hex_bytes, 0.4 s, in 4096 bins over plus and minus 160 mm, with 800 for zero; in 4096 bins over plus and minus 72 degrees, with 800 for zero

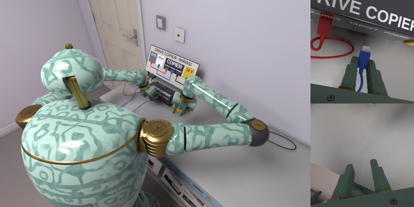R 86 642 606, -26 96 14, 92 29 -26, 30. L -49 717 803, 34 93 13, 68 -15 -72, 17. Base. Camera 779, -4 68 73, 100 5 0

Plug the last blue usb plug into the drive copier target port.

76391A78D7AC7B579ABA98498028B78AF80383CFFF800800800
